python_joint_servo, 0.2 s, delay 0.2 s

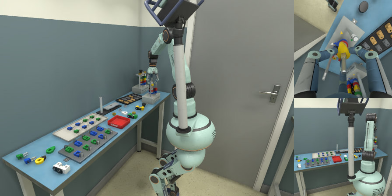R joints 39 9 108 7 57 -46, 327 -262 170, -1 2 -100, 100 5 -1, 33, tips 0 -23 146, 22 13 146, -21 12 146. Torso joints 244. Base. Camera -302 1072 597, 42 -83 -36, -89 -46 3
arm.servo_j([0.682, 0.158, 1.886, 0.129, 0.992, -0.803])
arm.gripper.move(0.033)
arm.move_thumb(0.000, -0.023, 0.146)
arm.move_index(0.022, 0.013, 0.146)
arm.move_middle(-0.021, 0.012, 0.146)
torso.move(0.244)
base.move(0.000, 0.000, 0.000)

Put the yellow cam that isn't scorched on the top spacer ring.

arm.servo_j([0.683, 0.149, 1.876, 0.128, 1.011, -0.802])
arm.gripper.move(0.040)
arm.move_thumb(0.000, -0.028, 0.146)
arm.move_index(0.025, 0.014, 0.146)
arm.move_middle(-0.024, 0.014, 0.146)
